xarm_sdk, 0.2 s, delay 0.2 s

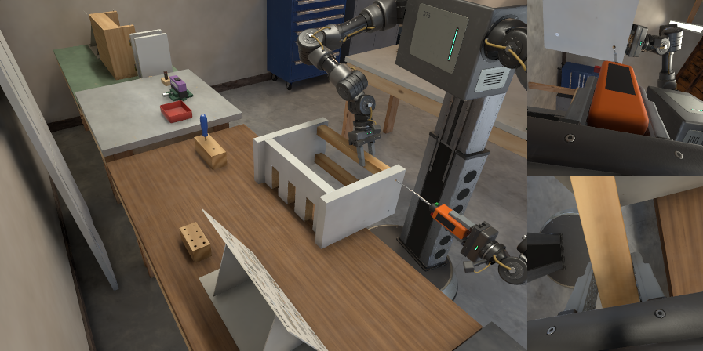R 332 27 169, -7 34 -94, 98 19 0, 38. L 264 382 159, 17 -98 6, -1 6 100, 42. Base. Camera 1064 979 937, -27 -76 -59, -94 34 -1
right.set_servo_cartesian([331.9, 27.5, 168.9, -179.9, -20.0, 101.2])
right.set_gripper_position(292)
left.set_servo_cartesian([263.7, 381.5, 159.4, 86.6, 0.0, 10.0])
left.set_gripper_position(323)
base.move(0.0, 0.0, 0.0)

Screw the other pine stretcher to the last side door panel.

right.set_servo_cartesian([330.7, 27.3, 168.9, -179.8, -20.1, 101.2])
right.set_gripper_position(216)
left.set_servo_cartesian([264.2, 373.1, 160.7, 86.4, 0.0, 10.0])
left.set_gripper_position(246)
base.move(-0.2, 0.0, 0.0)
